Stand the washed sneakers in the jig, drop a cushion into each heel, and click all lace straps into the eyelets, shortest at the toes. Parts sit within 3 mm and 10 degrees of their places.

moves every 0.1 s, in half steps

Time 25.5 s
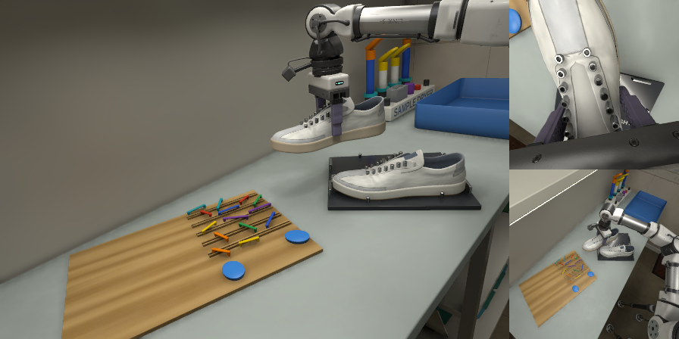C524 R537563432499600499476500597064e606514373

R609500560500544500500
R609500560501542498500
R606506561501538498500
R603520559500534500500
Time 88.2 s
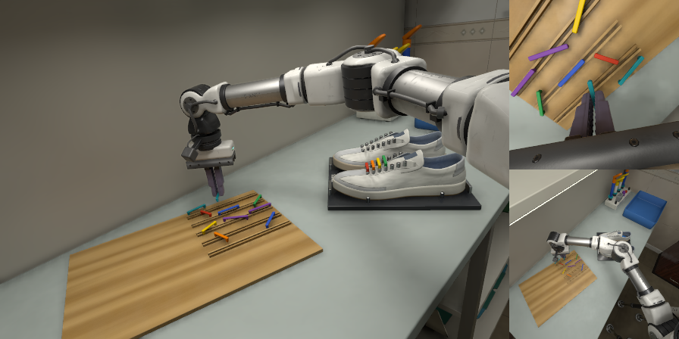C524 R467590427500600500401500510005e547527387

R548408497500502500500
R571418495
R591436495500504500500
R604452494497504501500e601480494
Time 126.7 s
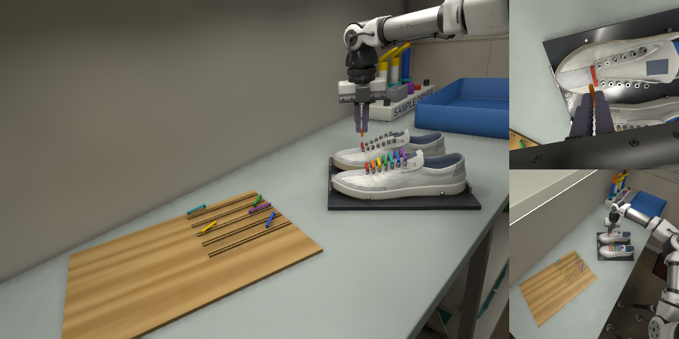C524 R564574455499600499598501478005e603508374

R523530516
R507526505
R499518502
R500512500
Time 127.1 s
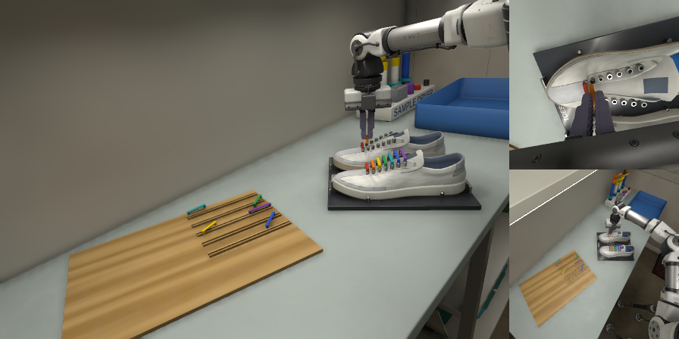C524 R567580457499600500598500478005e603511375

hold
R500502500
hold
hold
R501504498499500497500
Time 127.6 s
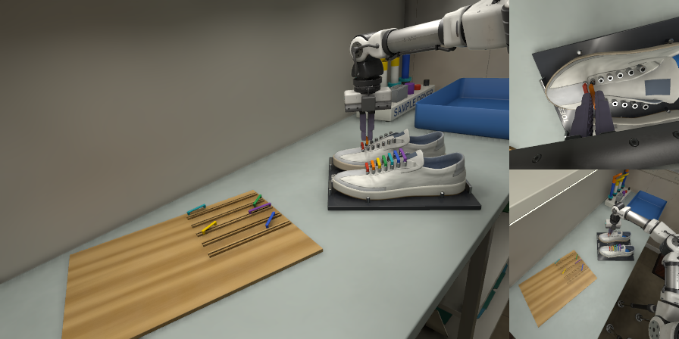C524 R567581457499600500598500478005e603512375

R501510498497498493500
R501512498
R500512500499500497500
R503512499
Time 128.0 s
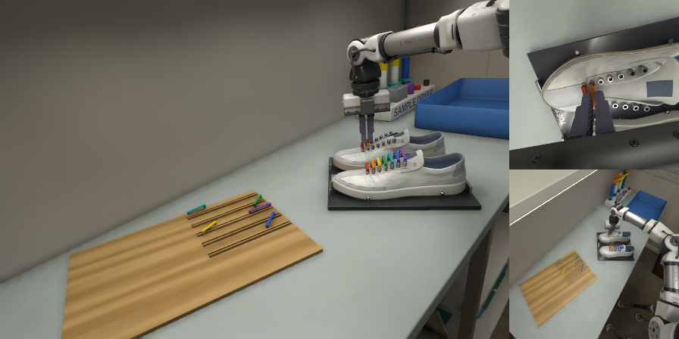C524 R568583457503600499598497479005e602512376

R500516500
R500524500
R500530500
hold
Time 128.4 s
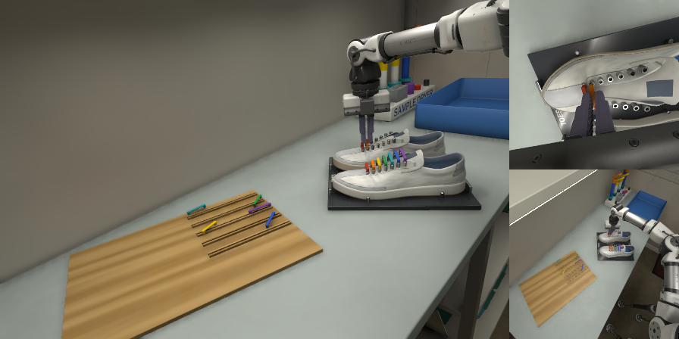C524 R567583457503600499598497478006e601513376

R503530499
hold
hold
R500514500
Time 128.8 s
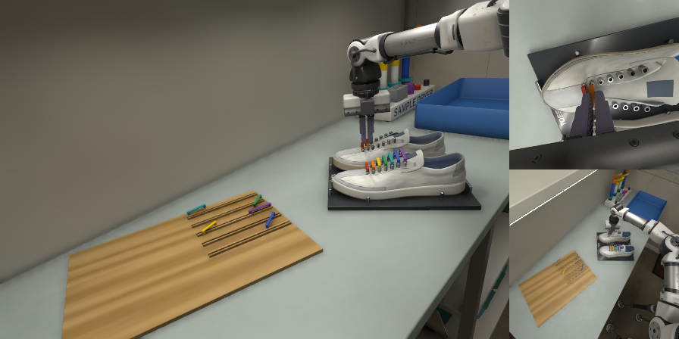C524 R568583457503600500598497479005e602513376

R501502498
R503498499
R503496499
R503500499
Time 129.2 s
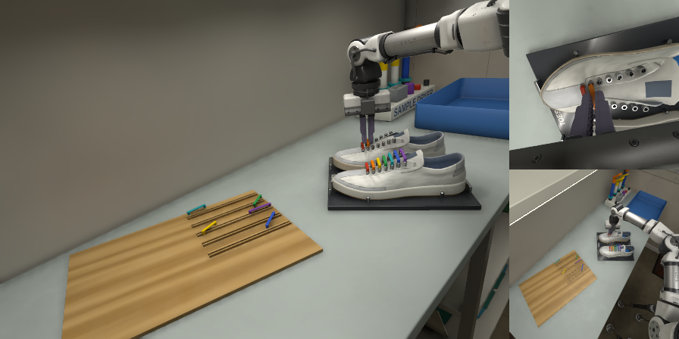C524 R568583457503600499598497479005e602512376

R500506500
R500512500
R500516500
R500522500
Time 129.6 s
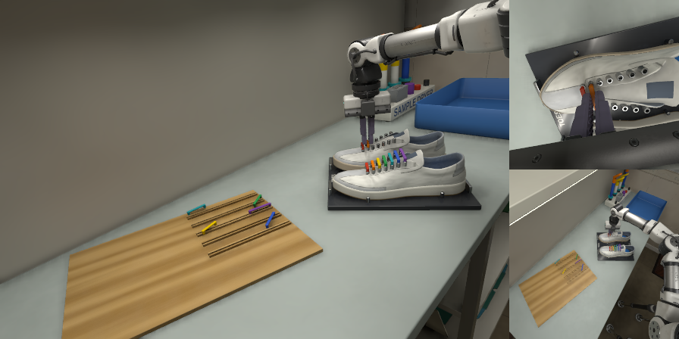C524 R568584457503600499598497479005e602513376

R501522498
R501524498
hold
hold
R501512498
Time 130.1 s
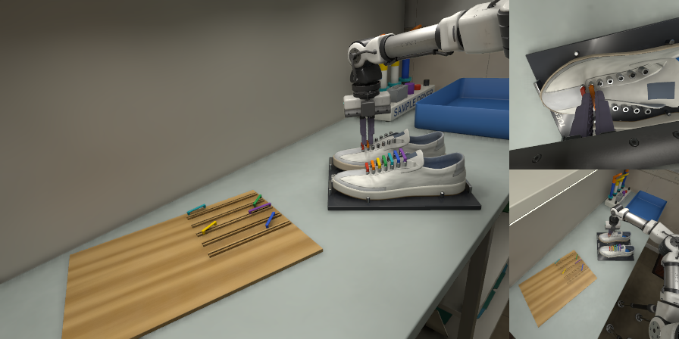C524 R568584457503600499598497479005e602513376

R501502498498500499510
R501500498498500499508
hold
hold
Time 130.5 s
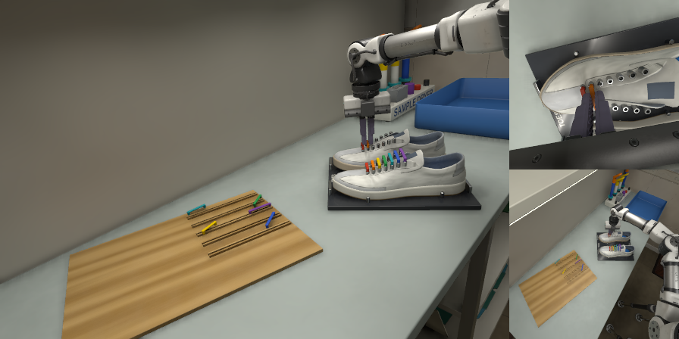C524 R568584457503600499598497479011e602513376

hold
hold
R500498500
R500486500
R497472501
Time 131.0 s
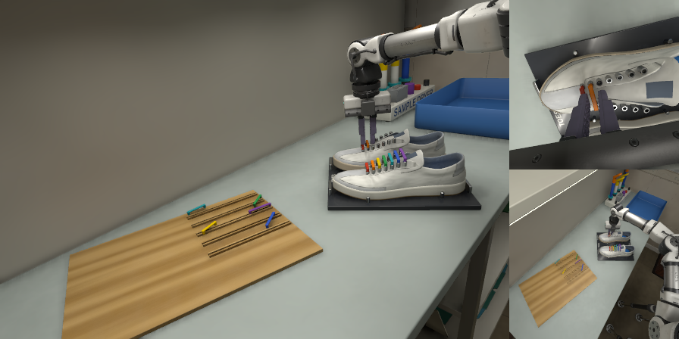C524 R568583457503600499598497479013e602512376

R486460493
R468456483
R439458468500502500500
R417468455499504502506
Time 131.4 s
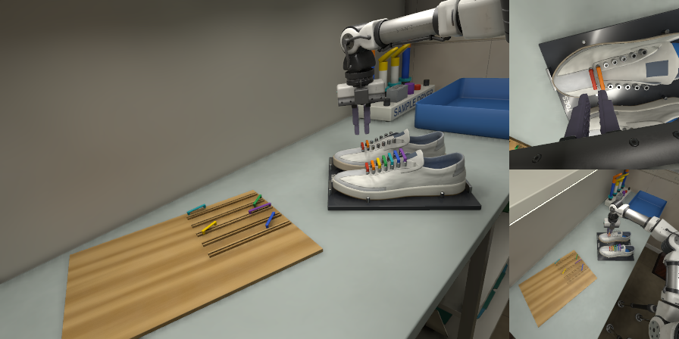C524 R561574453503600499597497478013e601507375

R404476449501508503500
R400484448502510501500
R398490447500512500500e475488507
R398494447499514502500e469488510
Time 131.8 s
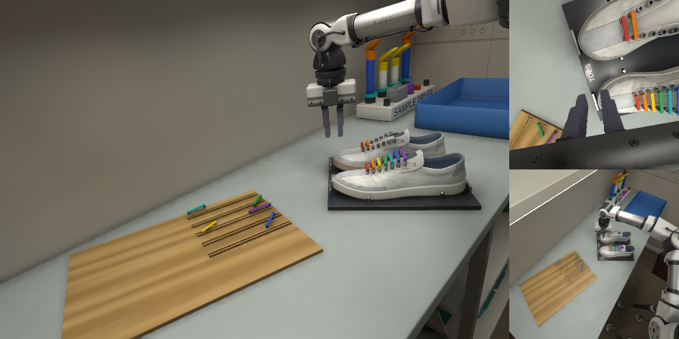C524 R543570444502600499596498472019e597502375

R400496448499514502500e466488511
R401498446499514502500
R401500446499516502500e463504516
R401500449501516503500e459516520
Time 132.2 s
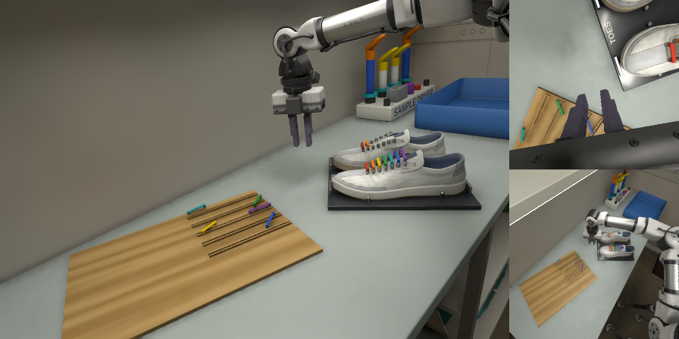C524 R519570431501600499592498461019e589500378

R400500448502516501500e453510519
R401500446500516500500
R400502448499516502500
R400508448501516503500
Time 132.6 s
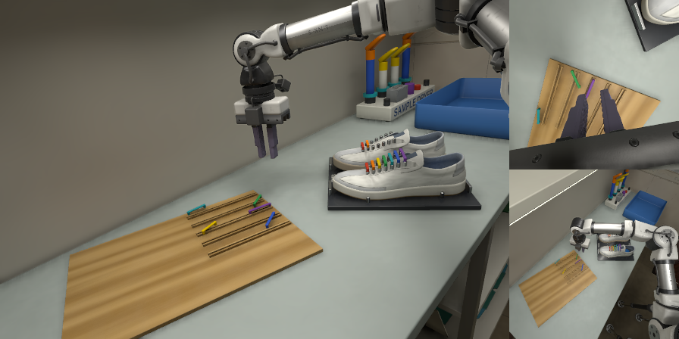C524 R498570420501600499587499450019e578501381

R401514446501516503500
R403520448501514503500
R406532450500512500500
R409542452500510500500
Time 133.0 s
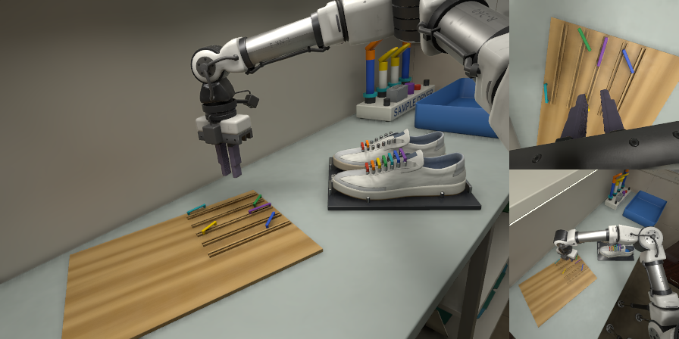C524 R477574409500600500581500441019e562502383

R419560459499508502500
R435574467501506503500
R460576480
R481562489
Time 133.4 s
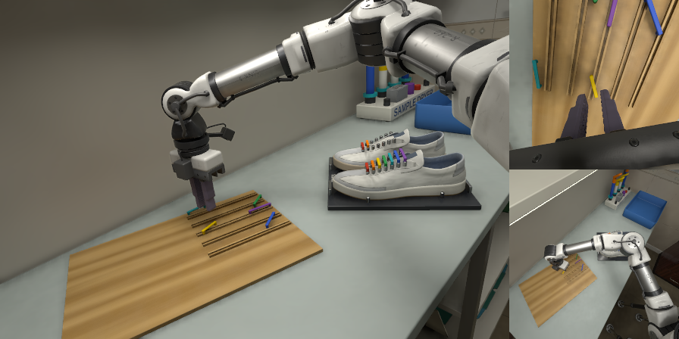C524 R463588402499600500578500438019e550509385

R495536497500500500500
hold
hold
hold
hold
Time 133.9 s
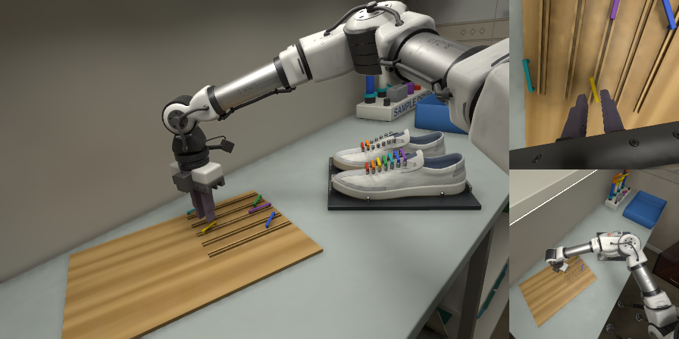C524 R462593402499600500578500438019e548511385

R500514500
R502528501499500497500
R502530501
R500522500
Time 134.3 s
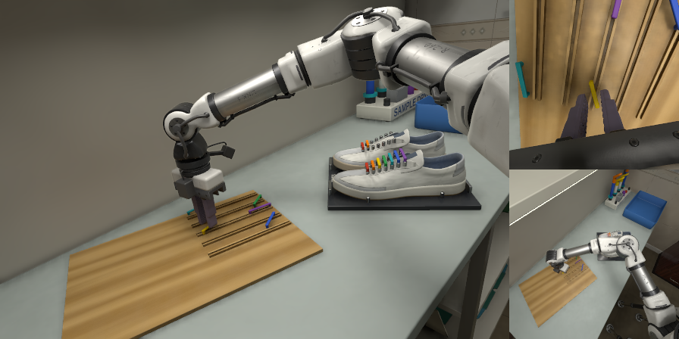C524 R463597402501600499578499438019e547514386

R500512500
hold
R500500500
R500500500500500500481
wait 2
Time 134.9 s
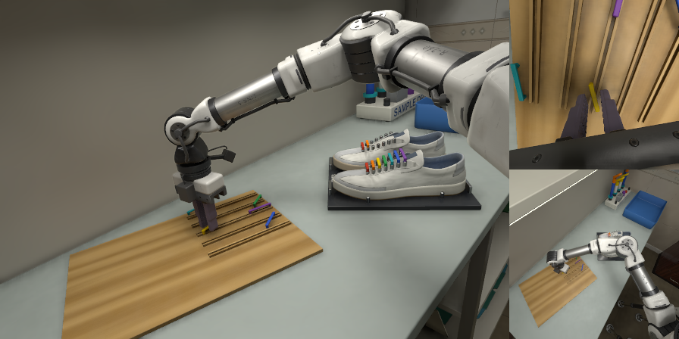C524 R463599402501600499578499438019e547514386

hold
hold
hold
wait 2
R500498500
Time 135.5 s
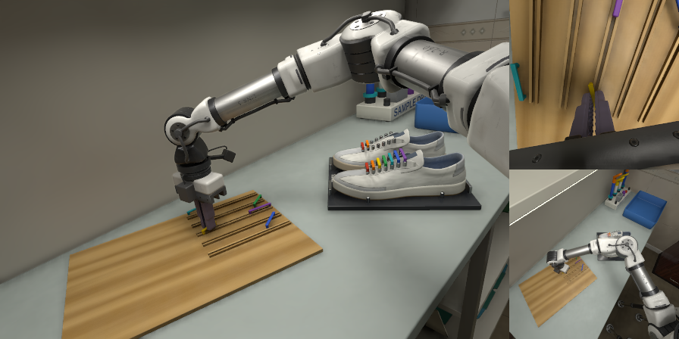C524 R463599402501600499578499438005e547514386

R500486500
R502468501
R509440504
R520418509500498500500
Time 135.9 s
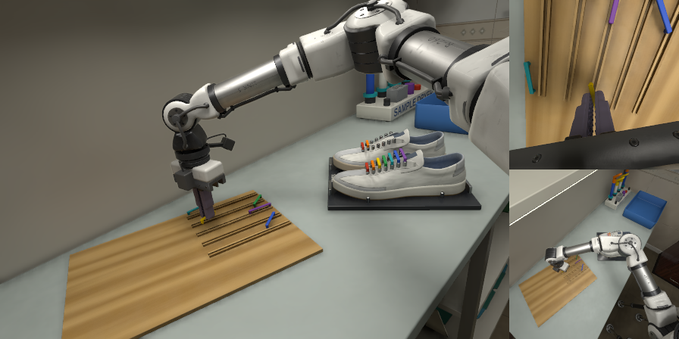C524 R464590402500600500578499438005e549511385

R541412521500494500500
R562422530500492500500
R578438539500490500500
R587454543500488500500
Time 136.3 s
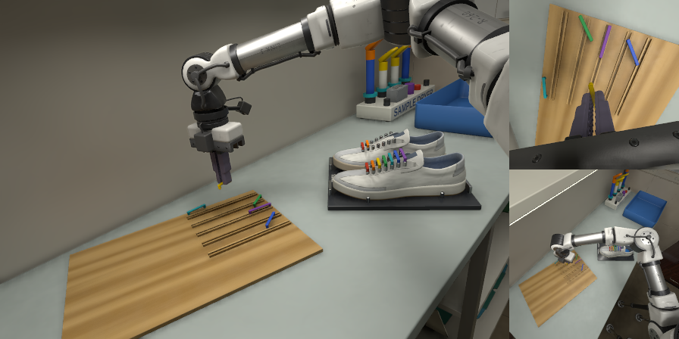C524 R478574409500600500582500443005e561502383

R594468547500488500500
R597478550498488499500e576502492
R597484552500488500500e573504489
R599492551500486500500
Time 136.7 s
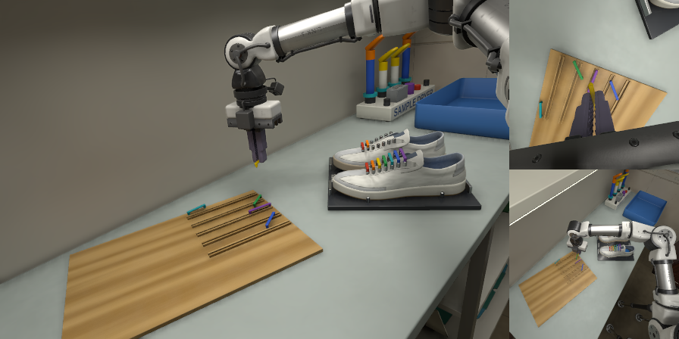C524 R498570420500600500587500451005e577501381

R597496550500486500500
R599500551500486500500
R599502551501486498500
R599502551501486498500
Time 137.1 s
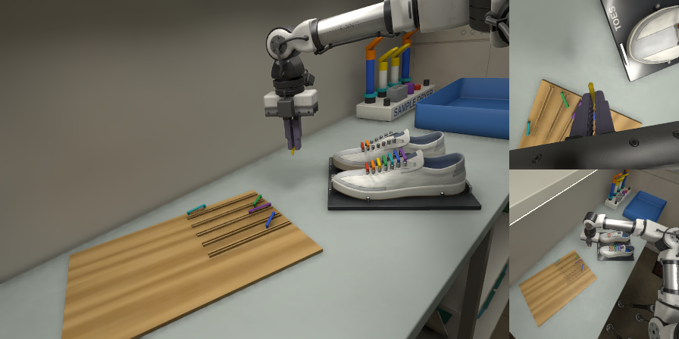C524 R519570430500600500592500460005e590502378

R599500551500486500500
R600500552500486500500
R599502551500486500500
R597504550500488500500
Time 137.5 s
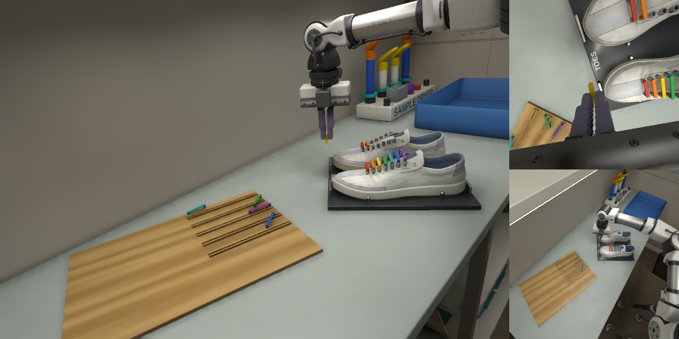C524 R538570440499600500595501469005e600504375

R597506550500488500500
R599508551501490498500
R599512551501492498500
R595514549501492498500
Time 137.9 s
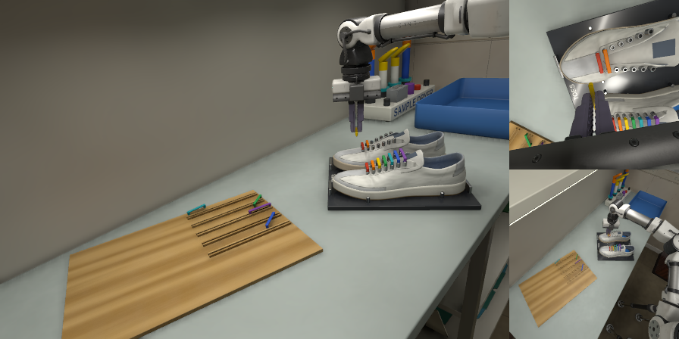C524 R561572452499600499597500477005e605508373

R578522539
R554530527500498500500
R529530515
R508524506
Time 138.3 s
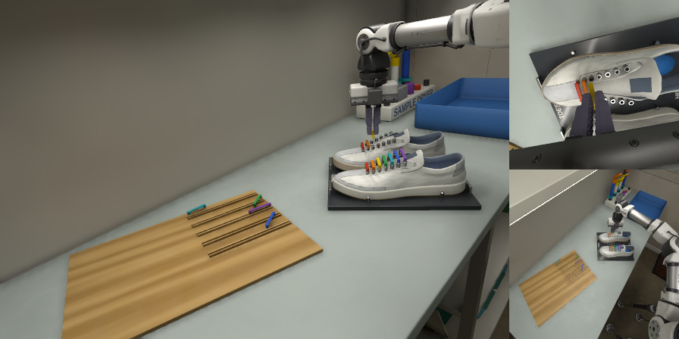C524 R571578457499600499598501479005e606513374

R499516502
R497510501
R498506499
hold
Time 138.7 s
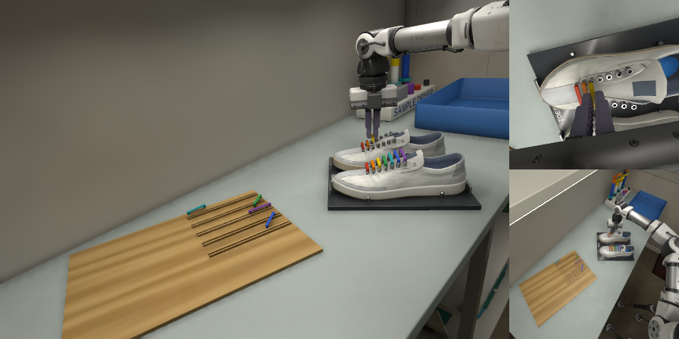C524 R571579457500600500598500479005e606514374

hold
R500500500
hold
R501506498
R501510498
R501512498
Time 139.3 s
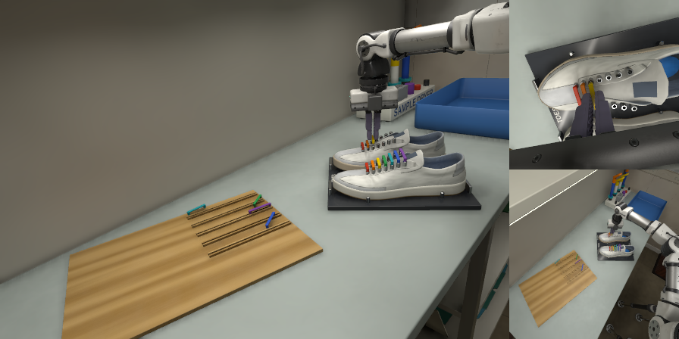C524 R571581456499600500598500479005e606514374

R500510500
R500512500
R500514500
R500516500
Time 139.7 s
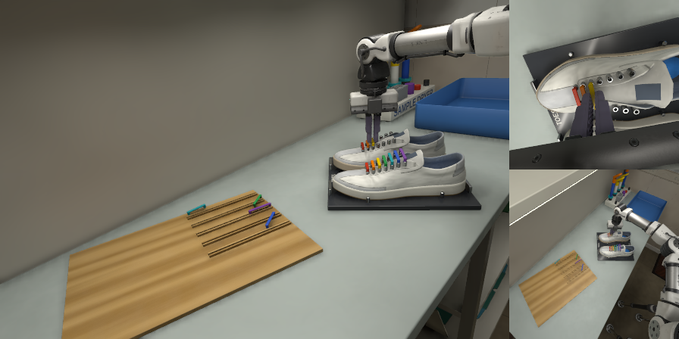C524 R571582456499600500598501479005e606515374

R500522500
hold
hold
R500512500
R500504500498500499510
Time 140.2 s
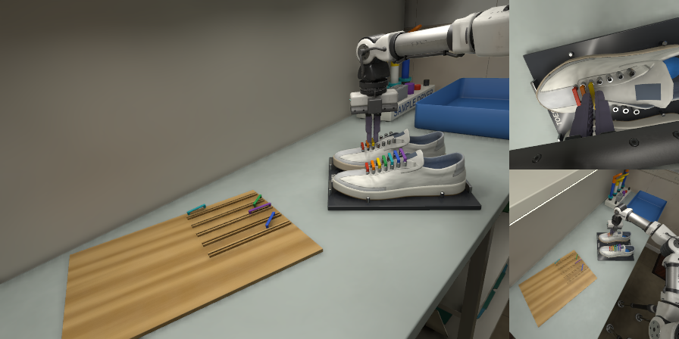C524 R571582456499600500598501479005e606516374

R500502500498500499508
hold
hold
hold
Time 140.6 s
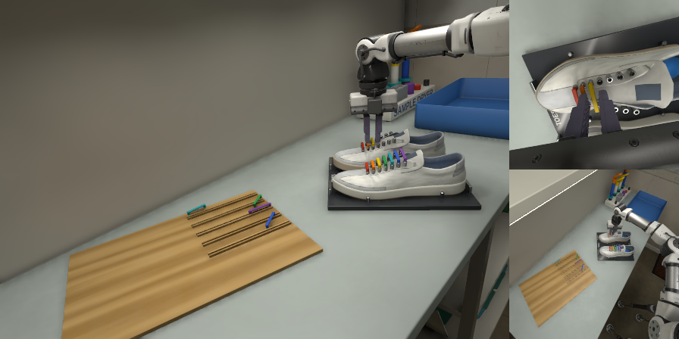C524 R571583456500600499598500479015e606515374

R500498500
R500496500
R500486500
R498474499
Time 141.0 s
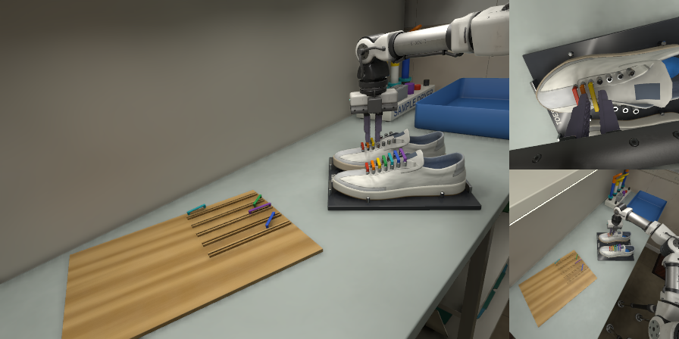C524 R571582456500600499598500479013e606515374

R486462493
R467458487500500500506
R440462478500502500500
R417470469
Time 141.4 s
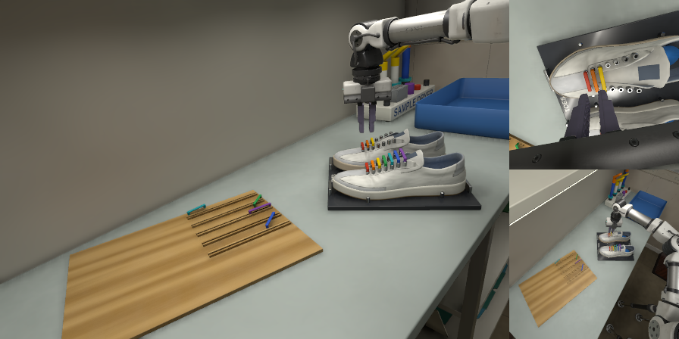C524 R564573454500600499598500478013e605510374

R406480464500504500500
R404486463500506500500
R401492464500506500500
R401494464500506500500
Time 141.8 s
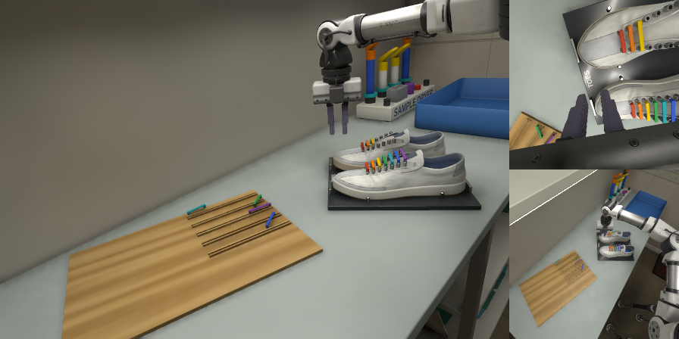C524 R544570446500600500597500474019e599506375

R401498464499506502500
R403500465499508502500
R403502465500508500500
R402506462500508500500
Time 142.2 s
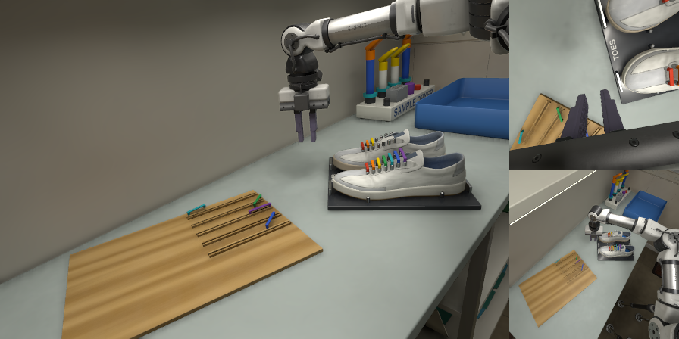C524 R526570440500600499595500470019e590504379

R404514463502506501500
R406522464501506503500
R409534467499506502500
R415546468500506500500
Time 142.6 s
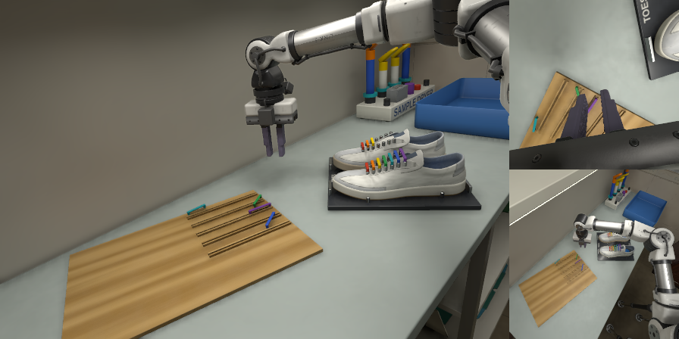C524 R503574431499600500594500465019e578506383

R426562473500504500500
R443576478500504500500
R465572488
R483560493e490538508
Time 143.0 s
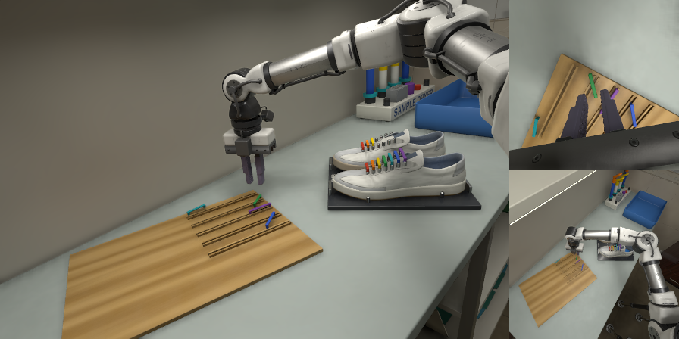C524 R491587426500600499593500462019e569512386

R495532497
R500512500
hold
hold
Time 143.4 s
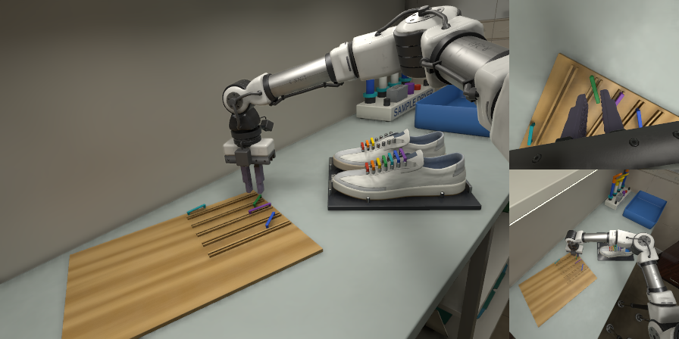C524 R490593426500600500593500462019e568516386

R501514498500498500500
R503528499
R503530499498498499500
R500522500
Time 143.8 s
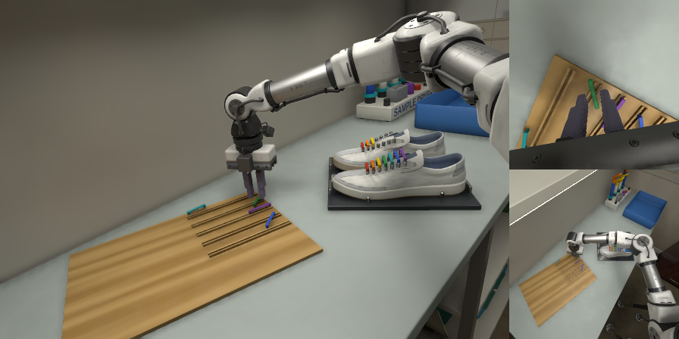C524 R490598426500600499593500463019e568518387

R500512500
hold
hold
R500500500500500500481
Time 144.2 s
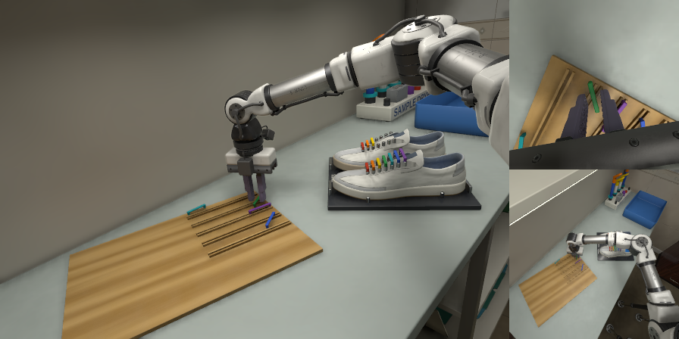C524 R490599426500600499593499463019e568519387

hold
hold
hold
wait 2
R500498500
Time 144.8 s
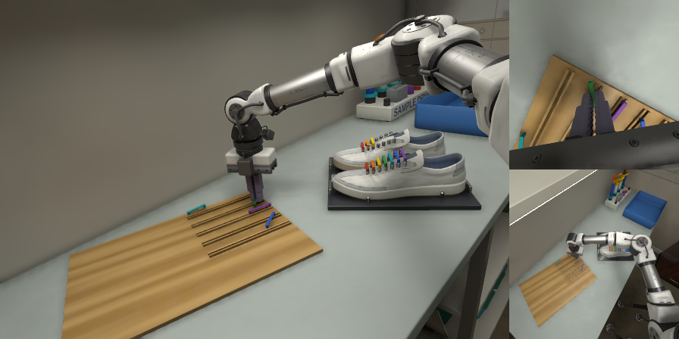C524 R490599426500600499593499463005e568519387

R500486500
R502470501
R509440504
R520416506500498500500
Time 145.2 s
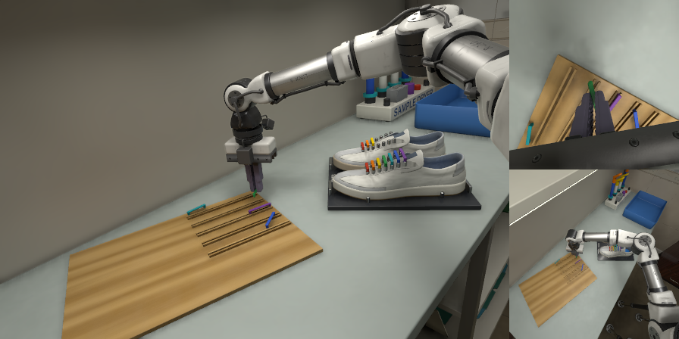C524 R491590427500600499593500464005e569515386

R543408515500496500500
R565416523500496500500
R583434531500496500500
R595452534500494500500
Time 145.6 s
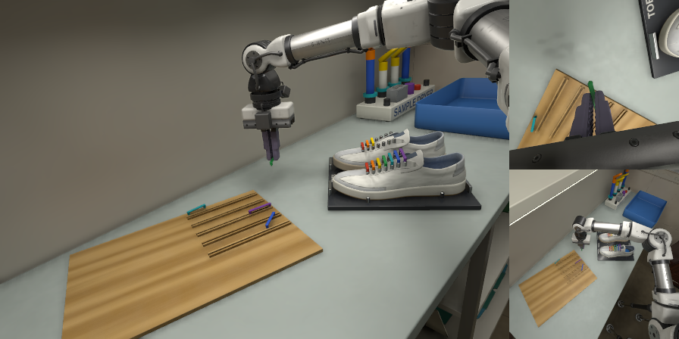C524 R506574432500600500594500467005e579506383

R603468537500494500500
R608480538500494500500
R607488539500492500500
R607494539500492500500
